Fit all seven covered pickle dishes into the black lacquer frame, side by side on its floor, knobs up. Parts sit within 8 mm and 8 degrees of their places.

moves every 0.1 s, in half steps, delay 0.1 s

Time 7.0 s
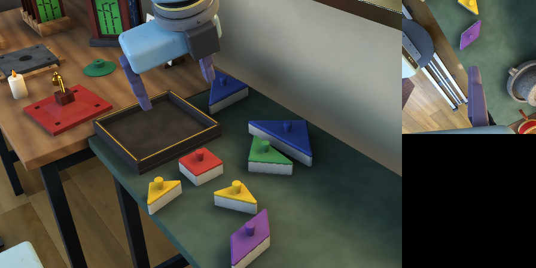C535 R497575381511595528591479535072e415513339

hold
R504506502502506501500
R508518502501514503460
R514528503502524505460
R519534503503530506465
R519538503505532507500
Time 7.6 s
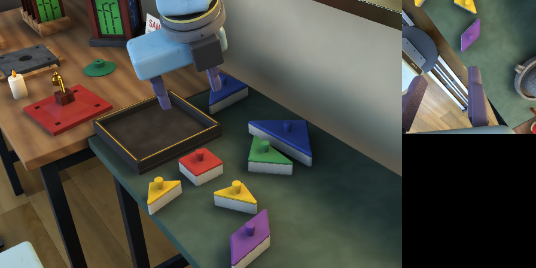C535 R500580382512595527596482519039e418513340

R520542501505534507500
R520542501505534507500
R518542500506534505500
R518542500506532505500
R515544501506532505500
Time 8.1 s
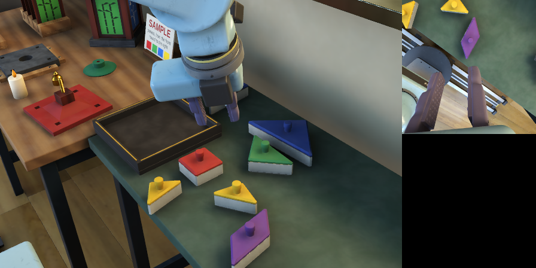C535 R504591382515595528599487490030e424513342

R518546500507534504500
R516548499507534504500
R516552499509532505500
R515554501510532503500
R513558500508534502500
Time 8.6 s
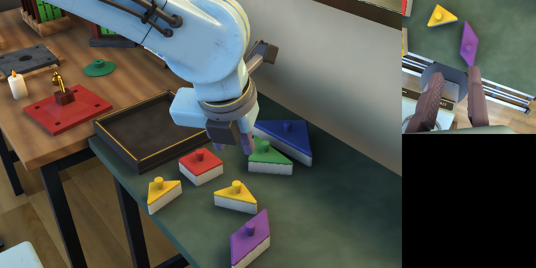C535 R509606382521593530589494456030e433514344

R513562500508534502500
R513572500508532502500
R514584499508530502500
R512580499506522501500
R504566500504514500500
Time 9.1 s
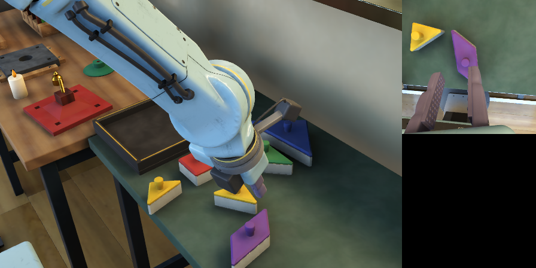C535 R513626382527592529573500432030e448518348

R500540500
R500516500
hold
R500500500
hold
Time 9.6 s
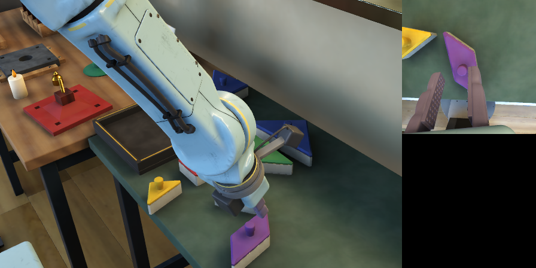C535 R513632382528591529571500430030e453520348

R500500500
R497520501
R493552501
R493558501
R496540500500500500469
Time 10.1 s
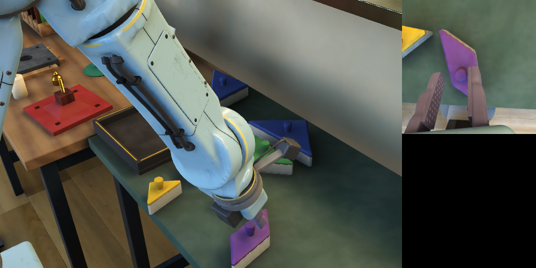C535 R512639382528592529571500430030e459522345

R497520501
R496508503
R495500504
hold
hold
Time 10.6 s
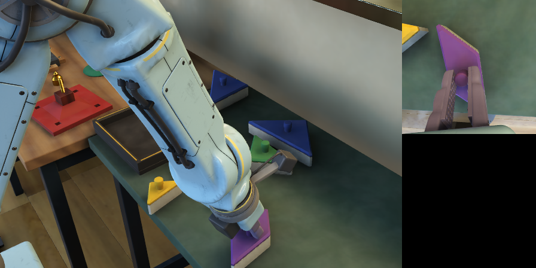C535 R511643383528591529572500430014e466525341

R501494498
R500472500
R498446504
R490436515500502500500e421468542
R484440526e427476532
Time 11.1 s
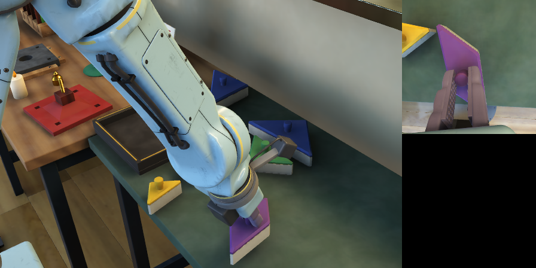C535 R511635384528591529572500430014e458521346

R481448533
R473462547500502500500
R467476559500504500500
R460488567500504500500
R460494567500504500500
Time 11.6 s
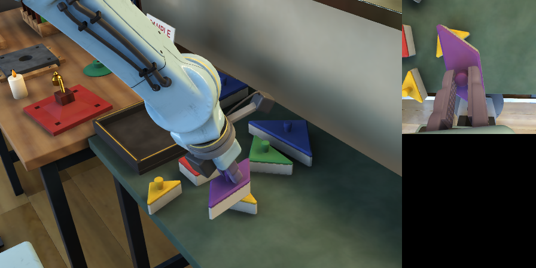C535 R502624398529592528569500428014e440517356

R460498567500504500500
R459500569500504500500
R459500569500504500500
R460500567500504500500
R463500562
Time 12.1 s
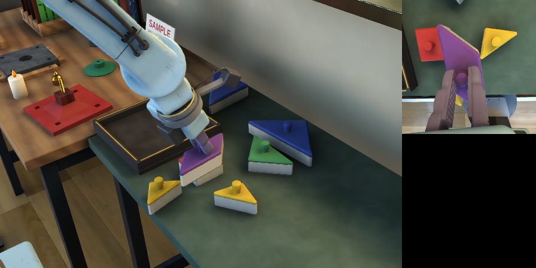C535 R492624415530592527567500426014e434517364

R466498557500502500500
R469498554500504500500
R465500558
R461500565500504500500
R458502571
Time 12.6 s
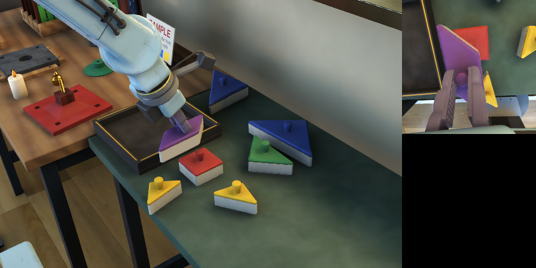C535 R482624433531592525564500423014e422521379

R454508580500504500500
R455518576502504501500
R465530558e456536558
R481530531500502500500
R492516511
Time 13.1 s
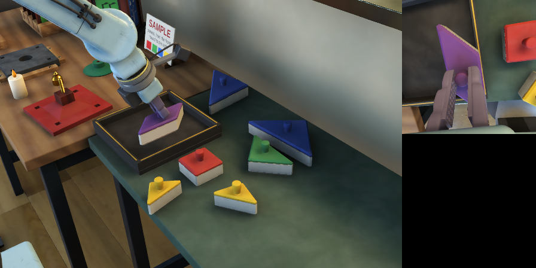C535 R472629449531592525562500422014e410529393

hold
hold
hold
R500506500
R500514500500498500500e502506510
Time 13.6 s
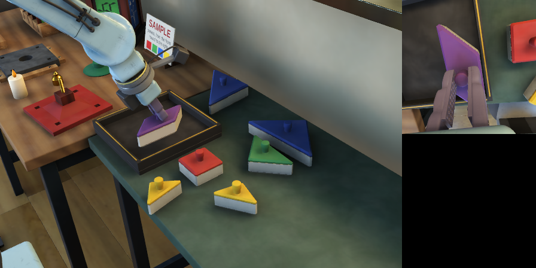C535 R471631450532592525562500421014e409531396

R500526500e502512517
R500534500e505514521
R500532500e506514519
R500526500e506510514
R500518500e503508511
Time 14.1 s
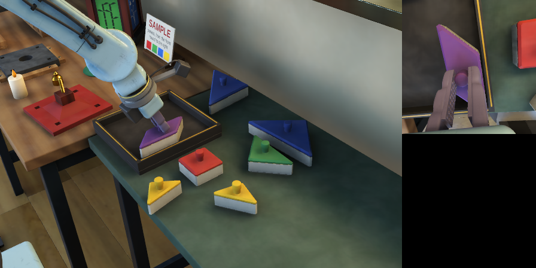C535 R472639450532592525562500422014e410534401

R500510500500500500512e501506507
R501504498e498502504
R502502496e496502503
Re497500501
hold
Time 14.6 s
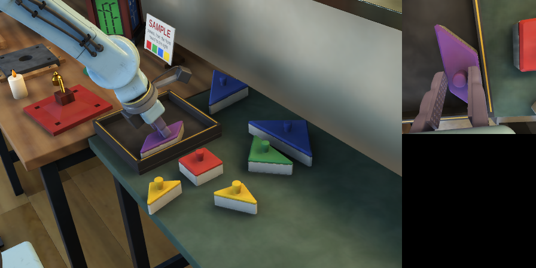C535 R472640449532592525562500422026e410535402

hold
R500470500e472498492
R501442494500502500504e452492484
R499444459500512500500e441490475
R503462420500526500500e435496477
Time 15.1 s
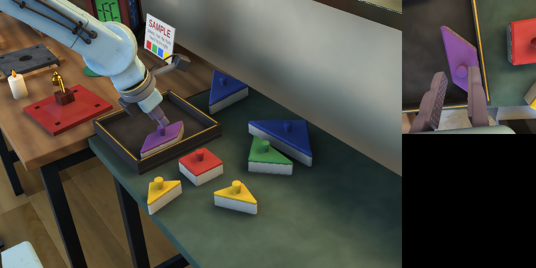C535 R472631445532592524559500419030e401534399

R501478399500532500500e434504483
R501494394500534500500e448504486
R502510393500536500500e460510495
R503520395498536499500e475508500
R500532423498526499500e500502504
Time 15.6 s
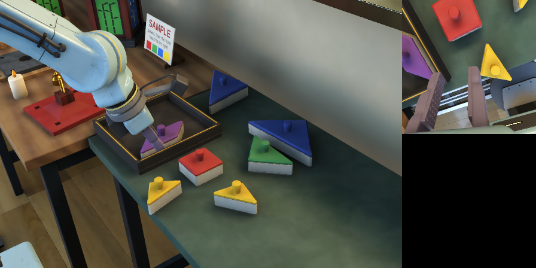C535 R473630417539591513531500405030e389534395

R501538455500514500500e519500510
R500526478498508499500e516500508
R500510491e505500503
R500502500500500500500e500502500
Re499502502
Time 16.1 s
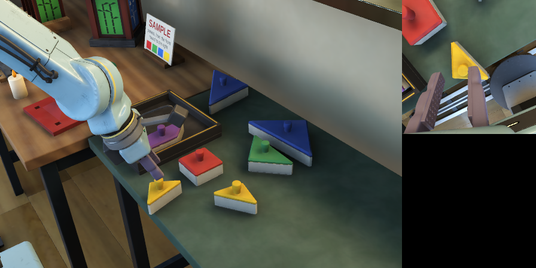C535 R473635411540591510524500403030e392534396

hold
hold
R501518498
R503534499
R503534499
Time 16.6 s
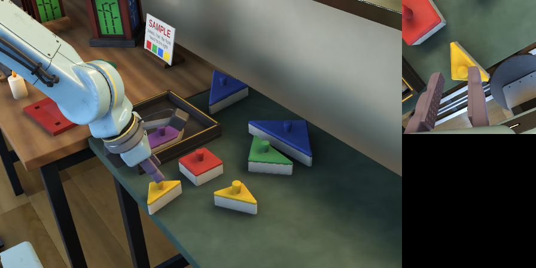C535 R473639411540591510524500403030e396534398

R500524500500500500469
R499514502e516498504
R500504504
R498500504
hold
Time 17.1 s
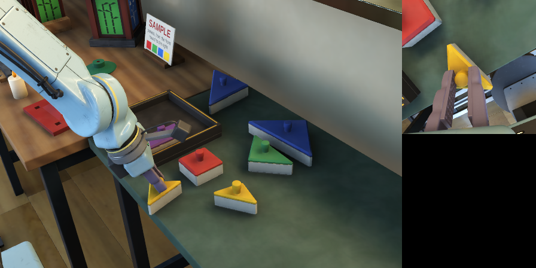C535 R473642411540591510524500403014e399535400

hold
hold
hold
hold
R500472500e470502493
R501444503500498500500e446502483
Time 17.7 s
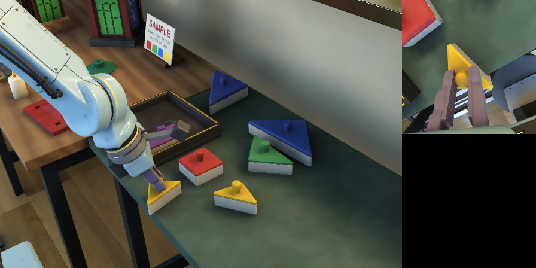C535 R473640412539591510524500403014e397535399

R500426518500490500500e444498473
R502422535500482500500e459492470
R502440551498474499500e487488477
R504470565498466499500e515486488
R506490571500464500500e533488497
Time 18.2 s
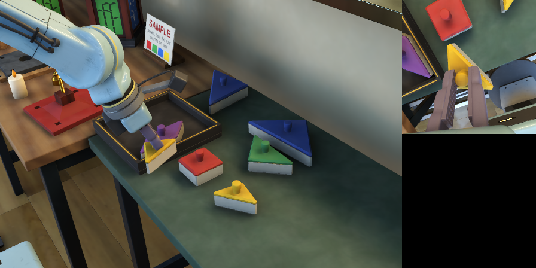C535 R473624423537591517543499410014e390532393

R502496569503464499500
R502498569503464499500
R502500569502464501500
R501500571500464500500
R502498569500464500500e542500511
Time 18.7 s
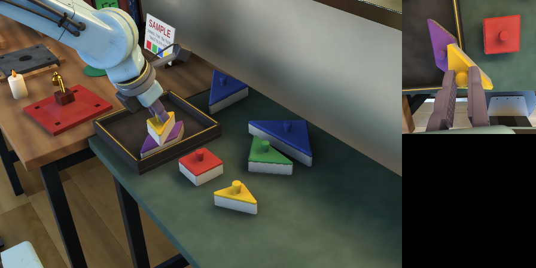C535 R474624440530591528568500427014e398531394

R502498569500464500500e545500513
R504498570502466501500
R501498571502466501500
R501498571500464500500
R502498569501464498500
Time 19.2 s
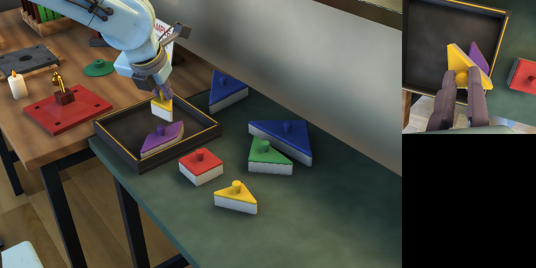C535 R474624460519591536589500454014e409532399

R501500571503464499500
R500500568502464501500
R500500568500464500500
R499504570500464500500
R500510568500466500500
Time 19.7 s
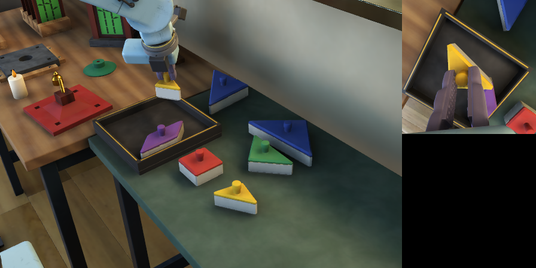C535 R474624481504591540600500491014e420541409

R502522553500474500500
R499532536502482501500
R500524518502490501500
R502508505
hold
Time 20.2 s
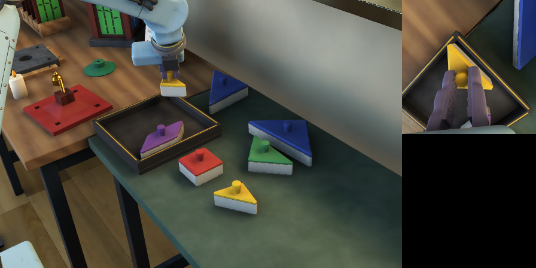C535 R474630490497591541600500506014e426547415

R500500500
hold
R500508500
R501518498
R501530498
R500534500
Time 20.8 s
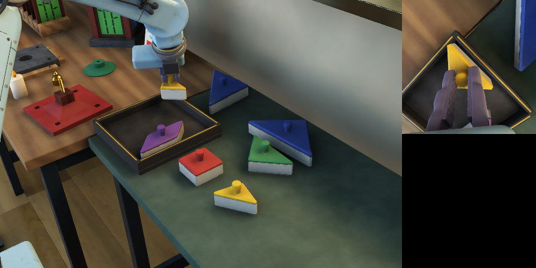C535 R474633490497591541600500506014e427548416

R500532500
R498526499
R498518499
R500512500500500500513
R502506501
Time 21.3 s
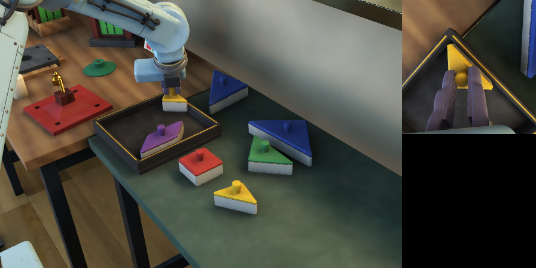C535 R474640490498591541600500506014e428551418

R504502500
hold
hold
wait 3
R500472500
R505446503500500500504
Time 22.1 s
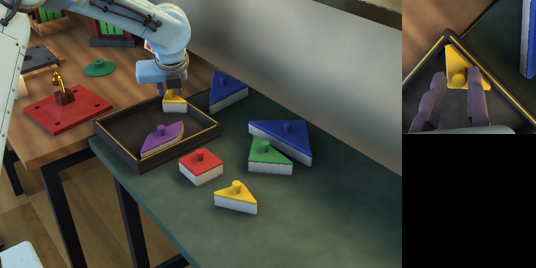C535 R475640490497591541600500506027e428550417

R531440514503500499500
R559454529504500500500
R579474539504502500500
R585492545507502499500
R588508547509500500500
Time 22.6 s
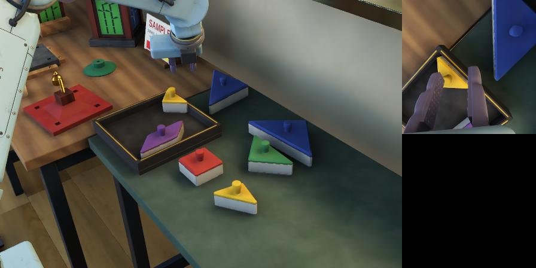C535 R488628497498590544600500505031e438556420

R582518541509500500500
R561530530
R535536519
R513526509
hold
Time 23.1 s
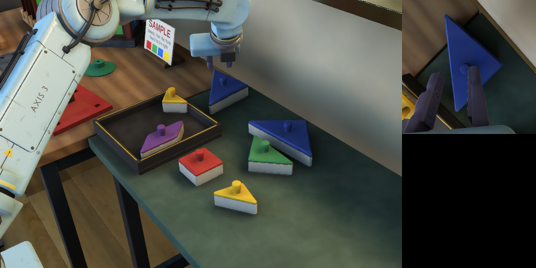C535 R504634505498588547600500505031e450568424

hold
hold
R500520500
R497540501
R497542501
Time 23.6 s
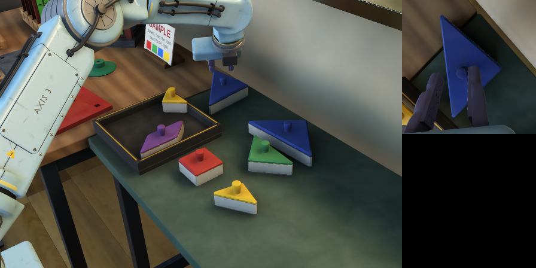C535 R504638505498588548600500505031e451571425

R498528499502500501469
R496514498
R496504500
R496500500
hold
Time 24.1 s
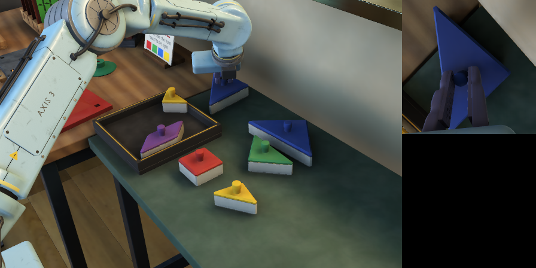C535 R503643505497587549600500505015e451571425

hold
hold
hold
R500472500
R496444498
